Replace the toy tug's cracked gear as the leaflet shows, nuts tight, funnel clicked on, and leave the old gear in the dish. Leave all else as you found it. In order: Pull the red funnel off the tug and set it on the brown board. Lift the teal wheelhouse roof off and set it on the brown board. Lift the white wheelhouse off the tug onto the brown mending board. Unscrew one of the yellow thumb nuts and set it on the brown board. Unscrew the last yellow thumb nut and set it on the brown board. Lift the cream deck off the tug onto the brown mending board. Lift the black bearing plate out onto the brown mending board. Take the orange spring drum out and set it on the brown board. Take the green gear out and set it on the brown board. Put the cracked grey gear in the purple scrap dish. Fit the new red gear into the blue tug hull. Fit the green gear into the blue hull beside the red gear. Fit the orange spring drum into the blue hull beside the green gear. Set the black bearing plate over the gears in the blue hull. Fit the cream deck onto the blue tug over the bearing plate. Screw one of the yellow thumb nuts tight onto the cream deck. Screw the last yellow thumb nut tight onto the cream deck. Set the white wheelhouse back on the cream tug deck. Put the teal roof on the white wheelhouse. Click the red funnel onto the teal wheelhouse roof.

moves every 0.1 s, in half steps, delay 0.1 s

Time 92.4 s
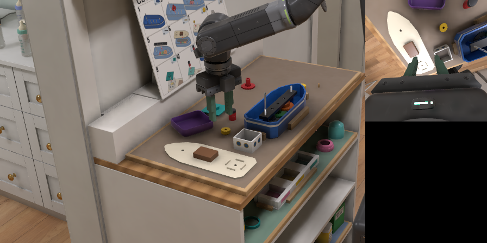C528 R515681608500600500588500548042e587579568

R581472572500562500500
R582480573501562498500
R581486575501564498500
R581492575501562498500
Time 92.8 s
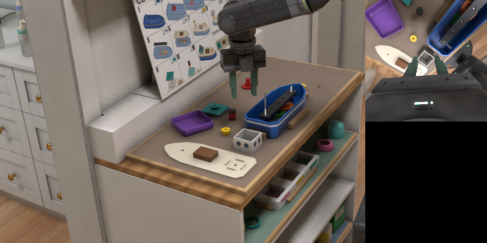C528 R532676624500600500600500504042e596577571

R582500573500560500500
R581516572500556500500
R576532568501552498500
R558556555501546498500
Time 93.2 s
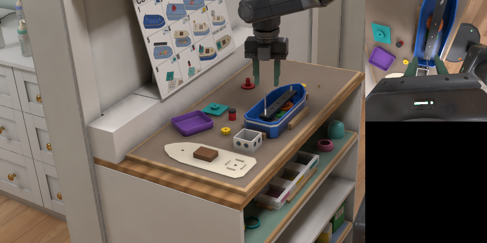C528 R549679639499600499593500462042e599577576

R541570538501538498500
R523564520501526498500
R508542507501514498500
R501520498
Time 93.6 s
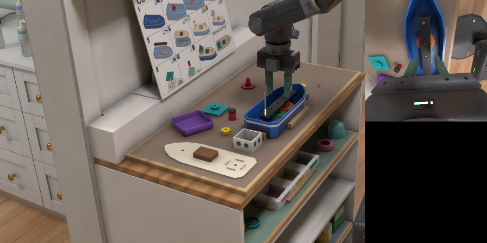C528 R554691645500600499583500444042e596579582

hold
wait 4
R500500497
hold
hold
